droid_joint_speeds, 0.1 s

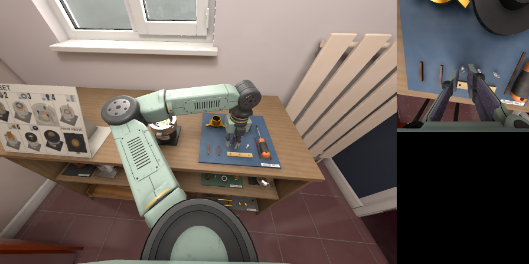R joints -41 98 81 123 79 93 -89, 598 -142 47, 0 0 -100, 11 -99 0, 18. Torso joints 592. Base. Camera 235 1 520, 67 1 -74, 1 -100 0

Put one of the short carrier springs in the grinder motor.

[-0.03, -0.02, 0.04, 0.03, 0.04, -0.02, 0.01, 0.85, 0.000, 0.000, 0.000, 0.00]
